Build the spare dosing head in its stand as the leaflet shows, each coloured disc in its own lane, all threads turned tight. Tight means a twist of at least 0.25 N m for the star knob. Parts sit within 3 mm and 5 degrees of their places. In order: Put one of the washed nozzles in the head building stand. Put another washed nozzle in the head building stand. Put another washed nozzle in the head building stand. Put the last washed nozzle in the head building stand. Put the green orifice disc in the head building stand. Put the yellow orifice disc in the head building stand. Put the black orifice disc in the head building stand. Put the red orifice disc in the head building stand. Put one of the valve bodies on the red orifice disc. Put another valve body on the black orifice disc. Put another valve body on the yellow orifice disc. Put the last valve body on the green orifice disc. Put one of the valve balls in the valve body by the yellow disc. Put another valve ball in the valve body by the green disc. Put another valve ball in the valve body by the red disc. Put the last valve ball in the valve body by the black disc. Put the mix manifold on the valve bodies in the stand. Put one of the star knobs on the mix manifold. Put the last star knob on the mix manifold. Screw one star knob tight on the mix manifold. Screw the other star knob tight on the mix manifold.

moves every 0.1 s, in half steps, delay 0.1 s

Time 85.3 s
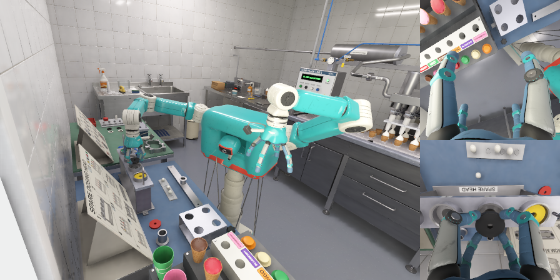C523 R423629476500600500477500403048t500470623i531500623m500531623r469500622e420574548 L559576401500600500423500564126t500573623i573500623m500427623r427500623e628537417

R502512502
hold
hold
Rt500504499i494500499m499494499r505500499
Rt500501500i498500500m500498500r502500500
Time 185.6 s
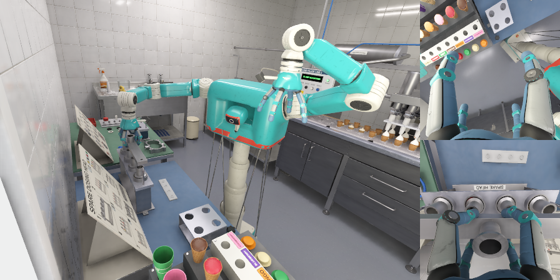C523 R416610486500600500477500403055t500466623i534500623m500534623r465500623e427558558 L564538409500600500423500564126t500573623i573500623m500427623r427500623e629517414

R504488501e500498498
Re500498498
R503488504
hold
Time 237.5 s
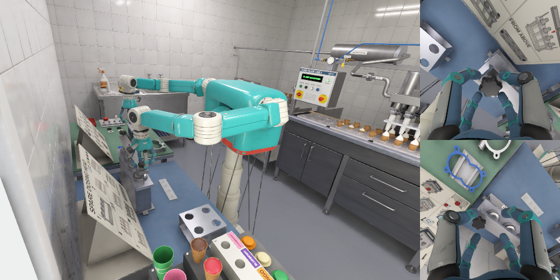C523 R400599533501600500560500420056t500465623i535500623m500534623r466500623e434555596 L443613445500600500429500429046t500529623i530500623m500470624r470500624e508555412

R486500492498418502500 L500498502500394500500
R486500492498418500500 L502496502498392500500
R487500494500418500500 L502496502498392500500
R487500494500418502500 L502496502500392500500
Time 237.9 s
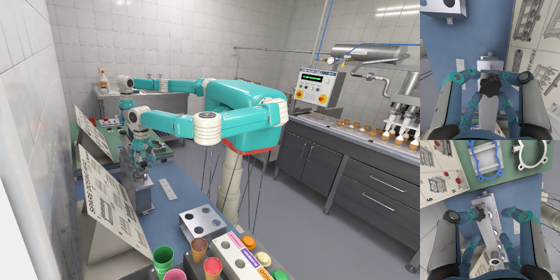C523 R397599532501600500592499462056t500465623i535500623m500534623r466500623e434555594 L443613445500600500491500400046t500529623i530500623m500470624r470500624e508556412

R487502494500418502500 L502498500500392500500e498512502
R486502492500418502500e498494488 L502496500500400500500
R486502492500418502500e498492488 L502498502500436500500
R487502494500420502500
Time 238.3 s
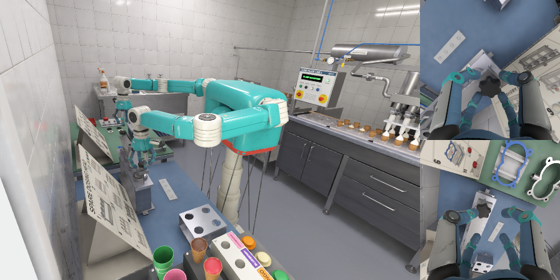C523 R393600530500600500596500529056t500465623i535500623m500534623r466500623e433554590 L443613445500600500563500423046t500529623i530500623m500470624r470500624e508557412

R489504494500430500500 L502498502
R491508495500444500500
R496518499500464500500
R500524500500484500500
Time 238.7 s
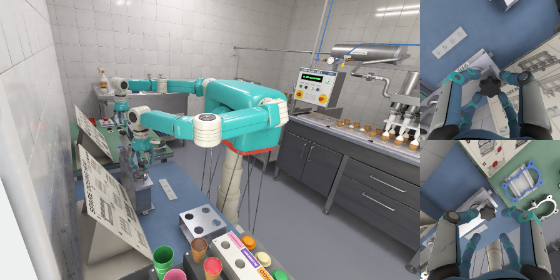C523 R391602529500600500576500564056t500465623i535500623m500534623r466500623e432554588 L443613445500600500564500423046t500529623i530500623m500470624r470500624e508557412

R502518502
R502508500
R502502500
hold
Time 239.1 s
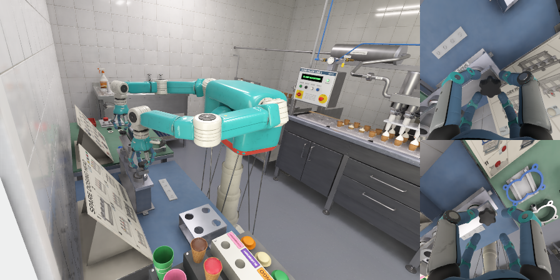C523 R390606529500600500574500567056t500465623i535500623m500534623r466500623e433556587 L443613445500600500564500423046t500529623i530500623m500470624r470500624e508557412

R502498502
hold
hold
R501510496500494500500t500505500i496500500m500495500r504500500 Lt500496500i496500500m500505499r505500499
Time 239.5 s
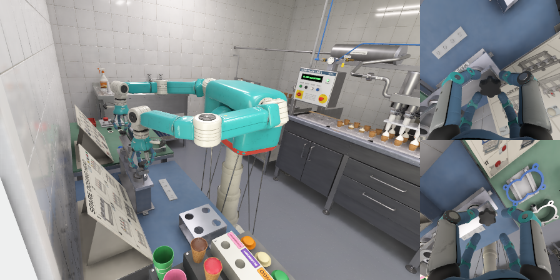C523 R390607529500600500574500567056t500465623i535500623m500534623r466500623e433557587 L443613445500600500564500423046t500529623i530500623m500470624r470500624e508557412

R501524492500490502500i495500500m500494500r505500500 Lt500495500i495500500m500506500r506500500
R503534493t500506500r505500500 Lt500495500r506500500
R502530498500498500500t500506500i495500500m500494500r505500500 Lt500495500i495500500m500505500r505500500
R502518502t500506500i495500500m500494500r505500500 Lt500495500i495500500m500506500r506500500
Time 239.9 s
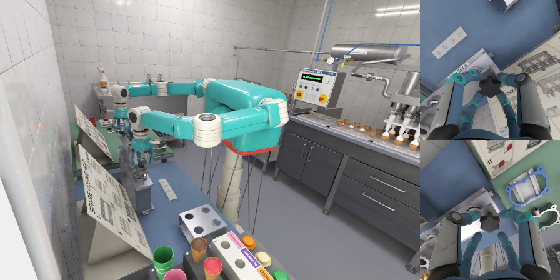C523 R391612527500600501571500571045t500471623i530500623m500529623r470500623e433559586 L443613445500600500564500423036t500524623i526500623m500475624r475500624e508557412

Rt500506500i495500500m500494500r505500500 Lt500495500i495500500m500506500r501500500
Rt500506500i495500500m500494500r505500500 Lt500501500i495500500m500501500
Rt500506500i495500500m500494500r505500500 Lt500496498i495500498m500506497r507500497
Rt500500499i495500500m500494500r505500500 Lt500490495i488500494m500514493r516500493
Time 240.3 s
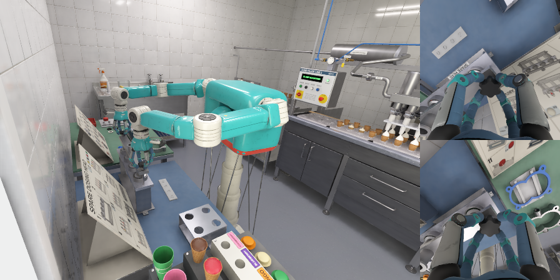C523 R390614527500600500571500571033t500477624i524500623m500523624r476500623e433560586 L443613445500600500564500423032t500523624i522500624m500477624r476500624e508557412

Ri495500500m500499499r505500500 Lt500487495i485500493m500517492r519500492
Rt500505498i497500499m500494498r504500499
Rt500512496i489500495m500487494r512500495
R500498500500508500500t500517493i482500491m500479490r519500490 L502496502500508500500r517500493
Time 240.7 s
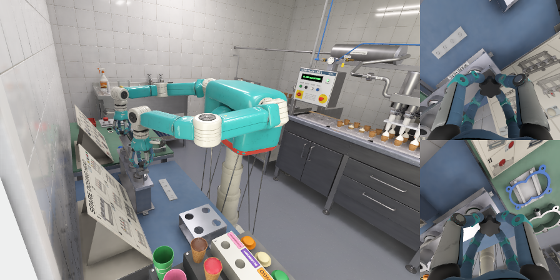C523 R391614527500600500571500571032t500477623i523500624m500522624r477500624e433560586 L443613445500600500564500423030t500521623i521500623m500478623r477500623e508557412

R502498502500546500500t500518492i479500489m500476488r522500488 L502496502500546500500
R502496502498586500500i480500490r521500489 L502496502500586500500
R502496502498606500500 L502496502500604500500
R502496502500610500500e500502498 L502496502500610500500
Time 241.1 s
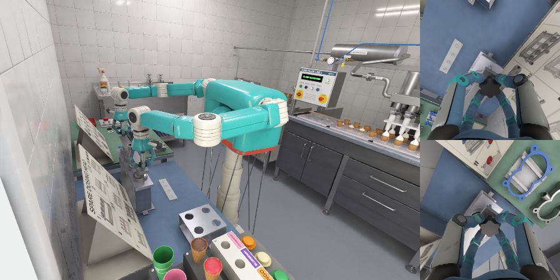C523 R390614527500600500597500525030t500479623i522500623m500521623r478500623e433562586 L443613444500600500517500401030t500521623i521500623m500478623r477500623e508556412

R502496502500612498500 L502496502502610500500
R502496502500612498500 L502496502502610500500
R502496502500612500500 L503496504500610500500
R502496502500610500500 L503496504500610500500i485500493m499517492r518500492
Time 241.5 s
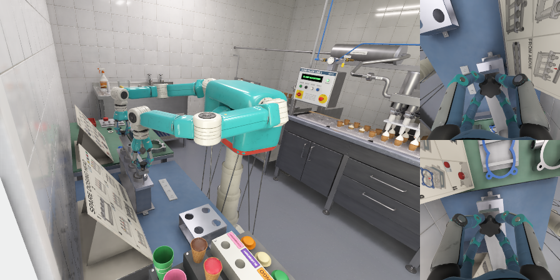C523 R390614527500600500589500454029t500479623i522500623m500521623r479500623e433562586 L443613444500600500447500415030t500522623i521500623m500479623r477500623e508556412

R502496502500610498500 L503496504500610500500t500487494i483500492m499519491r520500491
R502496502500610498500e499502496 L503496504500610500500t500485493i481500491m499521490r522500490
R502496502500612500500 L503496504502610500500i480500489m499522489r522500489
R502496502500610500500 L503496504502610500500m499521489
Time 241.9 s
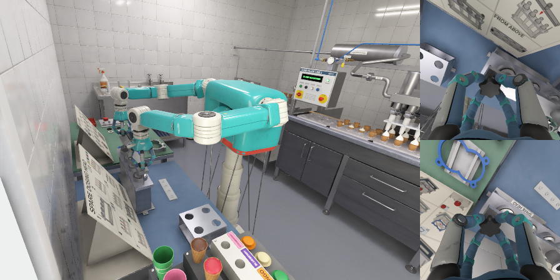C523 R390614527500600500516500401029t500479623i522500623m500521623r479500623e433564586 L442613444500600500400500491029t500521623i522500623m500479623r478500623e508555412

R502496502498610500500 L503496504500610500500i480500490
R502496502498612500500 L503494504500610500500
R502496502500610498500 L503494504500610500500
R502496502500610498500 L503494504500610500500
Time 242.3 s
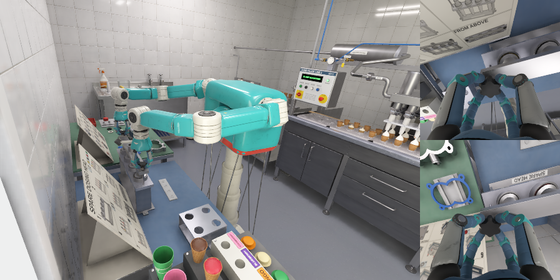C523 R390614527500600500438500421029t500479623i522500623m500521623r479500623e434566585 L442613444500600500425500566029t500521623i521500623m500479623r478500623e508554412

R502496502500612500500e502504500 L505494503500610500500
R502496502500612500500 L505494503500610500500
R502496502500612500500 L505494503500612500500
R502496502498610500500 L504494501500610500500
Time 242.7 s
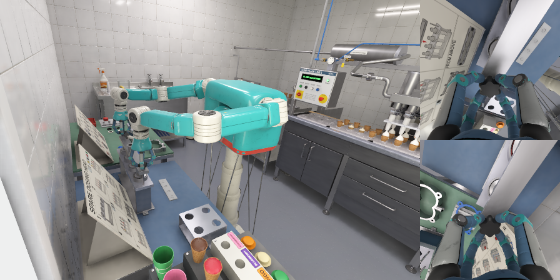C523 R390614527500600500402500483029t500479623i522500623m500521623r479500623e434567585 L442613445500600500488500599029t500521623i521500623m500479623r478500623e508554412

R502496502498610500500 L504494501500610498500
R502496502500610500500 L504494501500610498500
R502496502500610500500 L504494501500610500500
R502496502500610500500 L504494501500610500500
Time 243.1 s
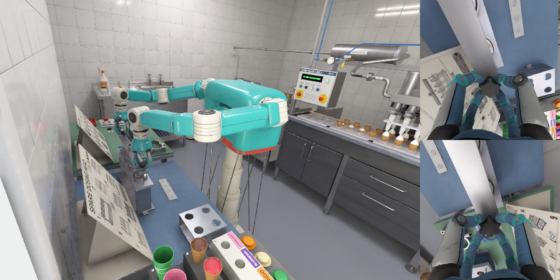C523 R390614527500600500427500568029t500479623i522500623m500521623r479500623e435571584 L442613445500600500572500569029t500521623i521500623m500479623r478500623e508553412

R502496502500612500500e501508496 L504494501500610500500
R502496502500612500500 L502494502500608500500
R502494502500610500500 L502494502500608500500
R502496502500604500500 L502494502500604500500t500487494i483500492m499518492r519500492
